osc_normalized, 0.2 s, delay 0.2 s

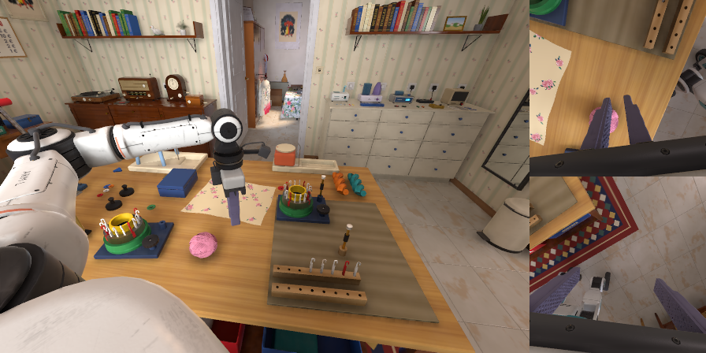R 432 -250 384, 0 0 -100, 0 -100 0, 128. L 378 436 174, 0 1 -100, -46 -89 -1, 22. Base. Head 46 32. Camera 133 64 574, 59 61 -52, 72 -70 0

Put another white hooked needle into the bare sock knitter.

[0.000, 0.000, 0.000, 0.000, 0.000, 0.000, -1.00, 0.162, -0.305, -0.033, 0.010, 0.007, -0.187, 0.66, 0.000, 0.000, 0.000, 0.000, 0.000]
